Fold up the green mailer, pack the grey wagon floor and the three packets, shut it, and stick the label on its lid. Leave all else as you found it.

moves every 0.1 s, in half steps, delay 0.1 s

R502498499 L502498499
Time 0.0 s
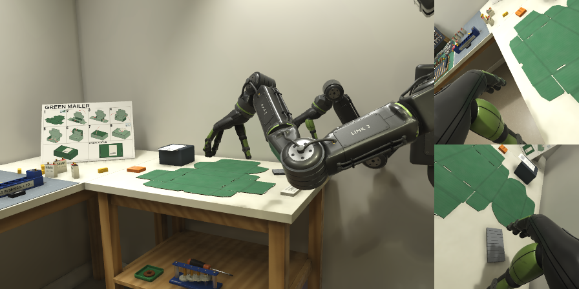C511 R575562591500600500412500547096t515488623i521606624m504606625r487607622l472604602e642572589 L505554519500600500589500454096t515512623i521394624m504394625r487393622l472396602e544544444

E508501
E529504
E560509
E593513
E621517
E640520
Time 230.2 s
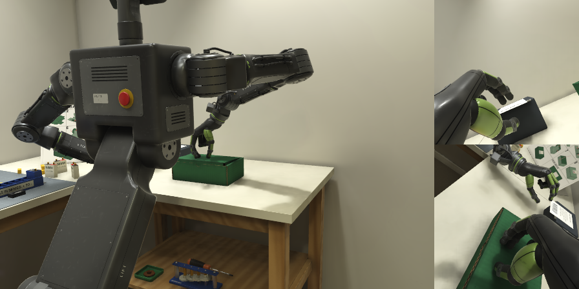C511 R483569583500599488412506547030t515524624i524570625m506569625r490541566l479539559e556492531 L436572632568548556475586456030t515476625i524431626m506431625r490460566l479461559e336536568

hold
R497506490500496500500 L511496517t500494500i500506500m500505500
R494512485500494500500 L521496536
R495516487 L522496538t500494500i500506500m500505500
R498514492500498500500 L517498527t500495500i500506500m500505500
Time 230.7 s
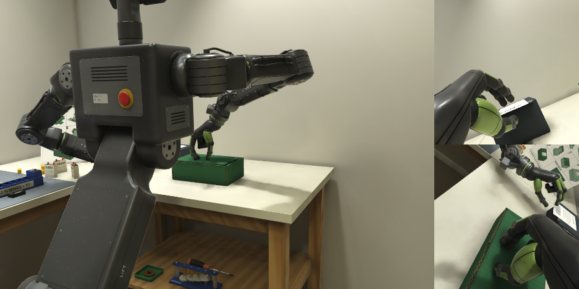C511 R482571581501599488411506544031t515524624i524571625m506569624r490541566l479539559e556493531 L439572638568548556475586456019t515470625i524436626m506435625r490460566l479461559e340539570

R500508496i500499500m500501501 L512498523t500495500i500506500m500505500
R501500497 L511498517t500495500i500506500m500505500
R504484498 L507496510t500495500i500506500m500505500
R512468501m500502502 Lt500495500i500506500m500505500
R535462511 Lt500495500i500506500m500505500
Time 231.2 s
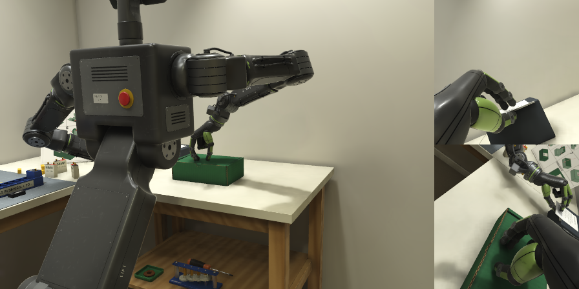C511 R483569582501599488410506544031t515524624i524570625m506570626r490541566l479539559e557492530 L441572642568548556476586456003t515463625i524446626m506443626r490460566l479461559e342541572

R559464518m500499500 Lt500494500m500505500
R577470522m500499499 Lt500497499i499503499m500502499
R586478527 Lt501493497i499505498m500503498r500500499l500500499
R592484528 Lt501489495i498507497m499505496r500500497l501500497
R586488527 Lt501488496m499506497
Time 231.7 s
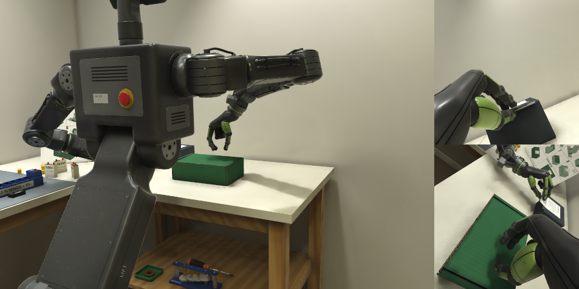C511 R504562589500599488410505544030t515524624i524570625m506569625r490541566l479539559e562493523 L441572642568548556476586456000t515460624i524448626m506446625r490460565l479461558e342541572

R550492514 Lt501489496r500500497l501499497
R515494503 Lm500505498r500500497
L499490498l500500498
R499498498 L500478500r500500497l500500498
L501466502i498507497l500500498
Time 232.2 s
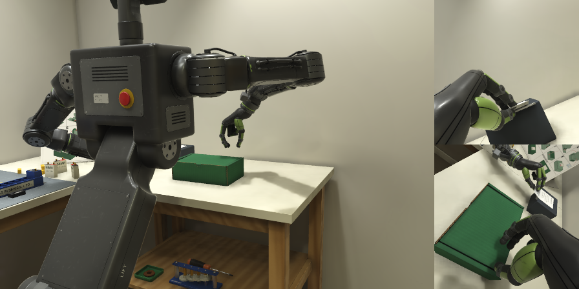C511 R510561591500599488410505544030t515524624i524570625m506569625r490541566l479539559e562494522 L441570643568548556476586456000t515459624i524448626m506447625r490460560l479460554e342540572

L502456504498500501500r500499497l500499498
L505450509496500502500
L509446513496500502500
L510444515495500503500r500499499l500499499
L509442513493500504500
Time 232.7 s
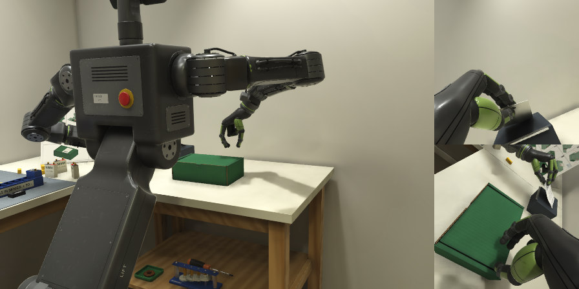C511 R510561591500599488410506544030t515524624i524570625m506569625r490541566l479539559e562494522 L443557646567551554474584453000t515459624i523449625m506447625r490459557l478459552e340535574

L509438513495500503500
L508444511495500503500t502491497r499499499l500500499
L504464507
L502488499
hold
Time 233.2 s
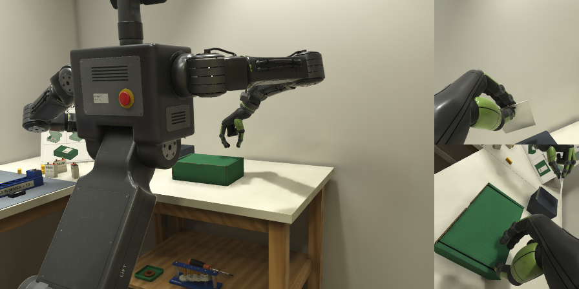C511 R510561591500599488410506544030t515524624i524570625m506569625r490541566l479539559e562494522 L444547648566554552473582450000t515459624i523449625m506447625r490458556l478458551e339529578

hold
L526492464498498501500
L553486429496498500500
L563486415496498500500
L562488413496496500500e534534514
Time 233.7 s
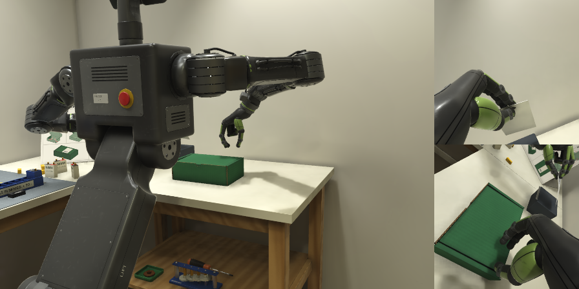C511 R510561591500599488410506544030t515524624i524570625m506569625r490541566l479539559e562494522 L453545636565555552473581447000t515459624i523449625m506447625r490458556l478458551e342532580

L560488412496496500500e543542513
L558490413496498500500e552552509
L555492412496498500500e559562500
L552494409494498501500e568566491
L550496406494496501500e576570485
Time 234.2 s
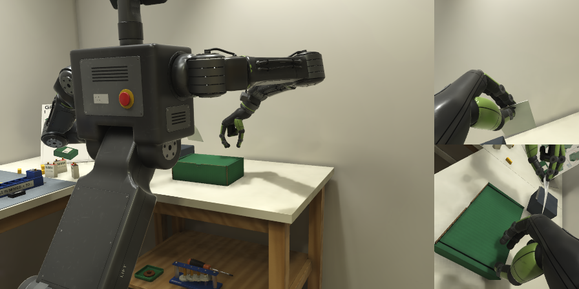C511 R510561591500599488410506544030t515524624i524570625m506569625r490541566l479539559e562494522 L469544613563558551475578442000t515459624i523449625m506447625r490458556l478458551e357547581

L549496409496496500500e583570477
L548498420496498500500e583562472
L549500434496498500500e578552472
L542504455e565536477
L533510473e543522484
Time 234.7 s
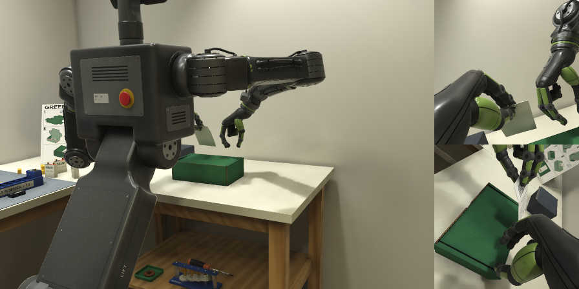C511 R511561591500599488410505544030t515524624i524570625m506569625r490541566l479539559e562494522 L482544593562560551477575439000t515459624i523449625m506447625r490458556l478458551e378563574

L524520485e519512488
R492498502 L511530492e501506488
R466502513 L503538494e489504488
R437506526 L496542493e482504487
R425508533 L489542488504500498500
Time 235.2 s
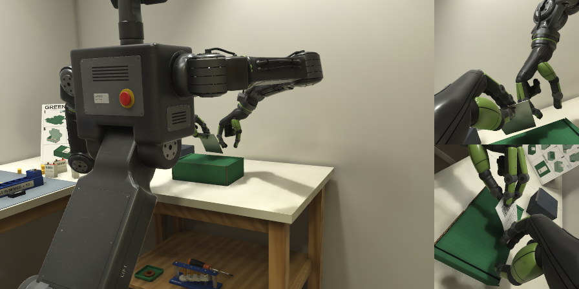C511 R504562594500599488410505544030t515524624i524570625m506569625r490541566l479539559e559494527 L486553590562560551476575439000t515459624i523449625m506447625r490458556l478458551e379565570

R426512532500502500500 L485540481507500496500
R447516515 L487538475509500495500
R465518498 L489536474509500495500
R480518488 L491536478509502495500
R484522483 L493534483507500496500
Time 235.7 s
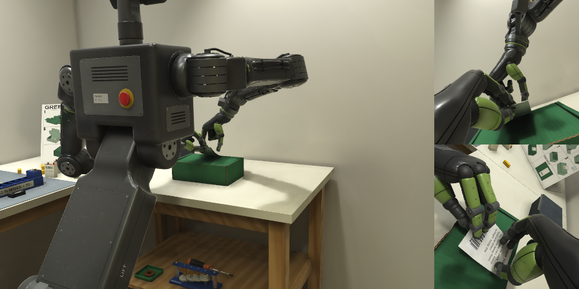C511 R491566598500599488411506544030t515524624i524570625m506569625r490541566l479539559e553495535 L483563585564554554479580444000t515459624i523449625m506447625r490458556l478458551e374566564

R489522488 L497520490504500498500
R494520492
R497518495
R500514496 L499498498
R503512496
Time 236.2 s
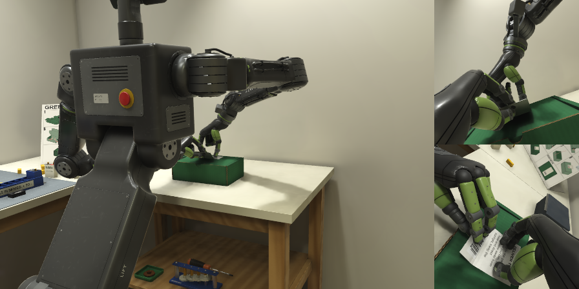C511 R489571596500599489411505544029t515524624i524568625m506568625r490541566l479539559e553498535 L482567584565552555480582446000t515459624i523448626m506447625r490458556l478458551e372566562

R503512496
hold
Ri500503501m500502501
Ri500504501 Lt501493497i499505498m500503498
Lt500498499i500502499m500501499
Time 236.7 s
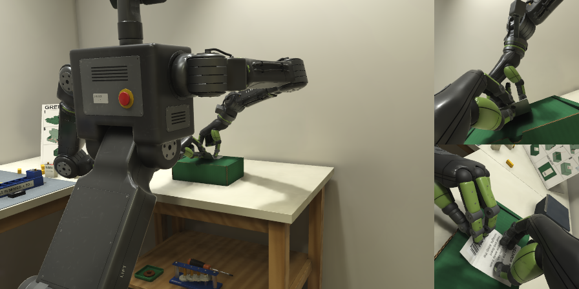C511 R489571596499599489410504544028t515524624i524567625m506568624r490541566l479539559e553498535 L482567584565552555480582446000t515460624i523448626m506448624r490458556l478458551e372566562

Rm501503502 Lt500501500i500499500m500499500
Ri500505501 Lt500502500i500496500m500496500
Rm501504502 Lt501504500i500494501m500494501
Ri500505501m500504502 Lt501509500i500489500m500491501r500500503l500501504
Lt502509500m500493501r500501504l500501503
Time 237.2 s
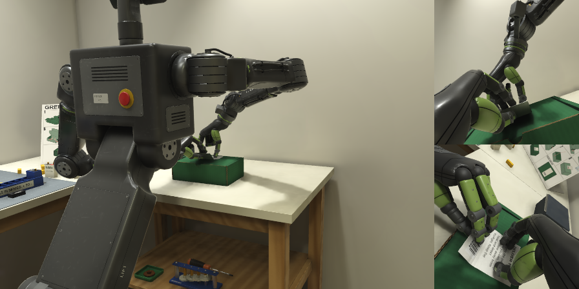C511 R489571596499599489410504544029t515524624i524569625m507568624r490541566l479539559e553498535 L482567584565552555480582446007t514465624i524444626m506443625r490458556l478458551e372566562

Ri500504501 Lt502508499r500500505l501502506
Rm500505503 Lm500498500r500501505l501501503
Lt503502500r500500503l500499503
Lt503500500r500500502l500500502
Rm499505503 Lt503498500r500500502
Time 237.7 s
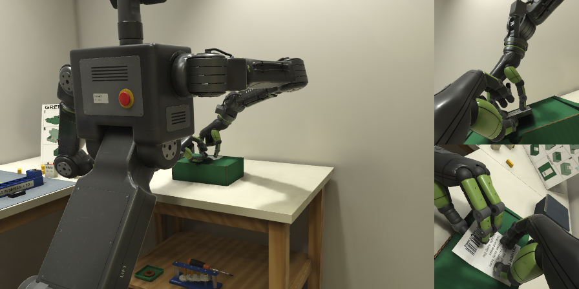C511 R489571596499599489410504544030t515524624i523570626m507568624r490541566l479539559e553498535 L482567584565552556480582446023t514475624i523436625m506437625r490459563l478460557e372566562

Rm499506503 Lt503497500
Ll501500501
Ri501502501m500506504 Lt502497500r500501501l501500501
Rm500507504
Lt502497500r500501501
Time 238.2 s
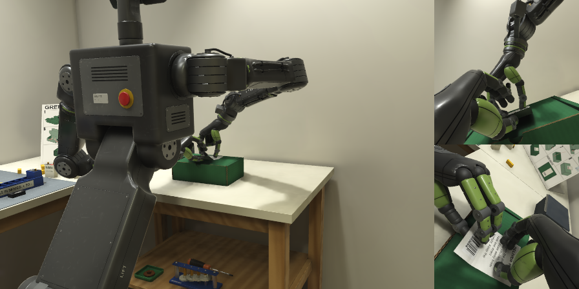C511 R489571596499599489410504544030t515524624i524571626m506568625r490541566l479539559e553498535 L482567584565552555480582446020t515472624i523436625m506437625r490460566l479461559e372566562

Ri501501500
Rm500508503 Lt502498501
Ri500500499
Ri499498499 Lt499500500
Rm500508503 L497498499
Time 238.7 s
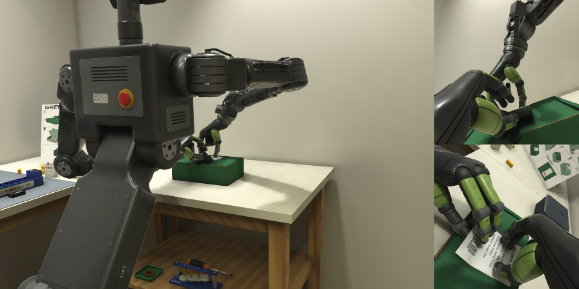C511 R489571596499599489411504544030t515524624i524571626m506568625r490541566l479539559e553498535 L482567584565552555480582446018t517469625i523436625m506437625r490460566l479461559e372566562

Rm500509503 L495498496
L496500493t499500500
L496500493
L495500491
Rm500509504 L494498489
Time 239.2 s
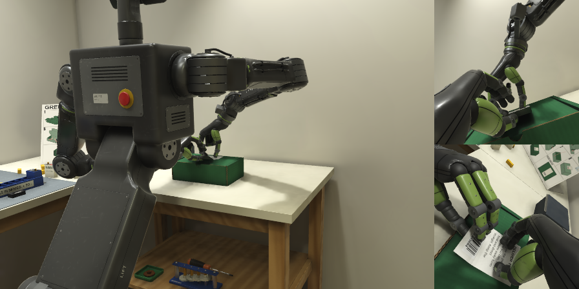C511 R489571596499599489411504544030t515524624i524570625m506569625r490541566l479539559e553498535 L481567582565552555480582446018t515470624i523436625m506437625r490460566l479461559e371567561

L494498489e498500501
Rm500510504 L493498488e498500501
L493496488
L493496488
hold
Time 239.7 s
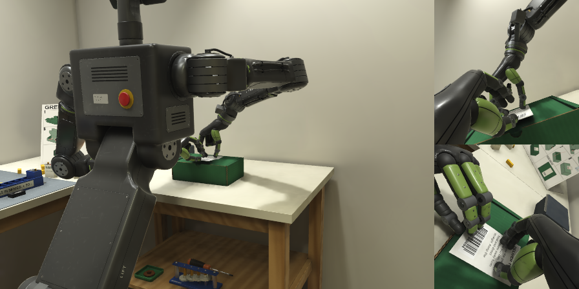C511 R489571596499599489411504544030t515524624i524570625m506569625r490541566l479539559e553498535 L479566579565552555480582446018t515470624i523436625m506437625r490460566l479461559e370567560

hold
Rm500510504
hold
Rm500511504
hold
